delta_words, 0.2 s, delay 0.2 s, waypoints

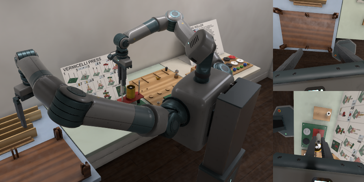R -60 868 1387, 1 100 0, -61 1 79, 19. L -383 739 905, 0 100 0, 64 0 77, 128. Base. Camera 1080, 1 56 83, 100 -3 0

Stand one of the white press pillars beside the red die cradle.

R down 59 tipaway 0 close 8 L right 0 tipaway 0 B500500500
